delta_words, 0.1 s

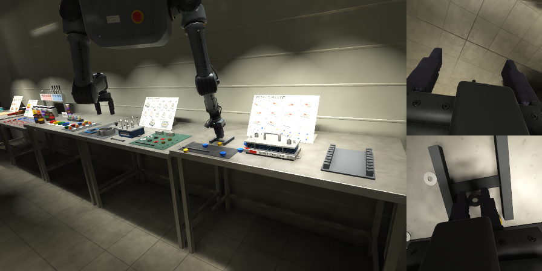R 77 458 1424, 18 95 26, 83 0 -56, 21. L -635 245 1402, 0 100 0, 94 0 -33, 94. Base. Camera 505, -2 30 95, 100 8 0

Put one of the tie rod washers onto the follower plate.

R right 32 up 45 near 22 tipnear 2 tipleft 1 close 21 L right 1 B500500500
